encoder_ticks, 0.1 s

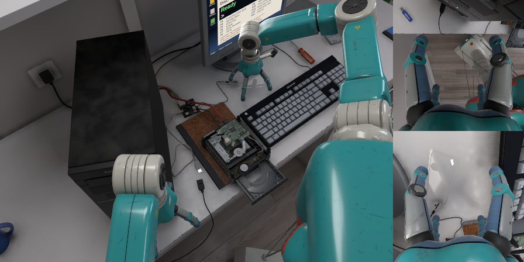R joints -29 92 8 95 -87 71 102, 259 -635 43, -7 1 -100, 26 97 -1, 126, tips 0 -72 123, 73 0 123, 0 73 123, -72 0 123. L joints 104 19 -66 79 -80 99 -6, 416 -46 276, 0 0 -100, 0 -100 0, 126, tips 0 73 123, 73 0 123, 0 -73 123, -73 0 123. Torso joints 376. Camera 269 138 937, 14 -52 -84, -99 -16 -7
1715,3098,2137,3134,1059,2850,3205,126,0,-72,123,73,0,123,0,73,123,-72,0,123,3236,2264,1299,2951,1138,3172,1975,126,0,73,123,73,0,123,0,-73,123,-73,0,123,376

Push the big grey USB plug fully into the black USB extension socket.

1709,3087,2165,3143,1047,2873,3212,112,0,-61,123,61,0,123,0,61,123,-61,0,123,3236,2266,1301,2965,1136,3169,1978,113,0,62,123,62,0,123,0,-62,123,-62,0,123,374
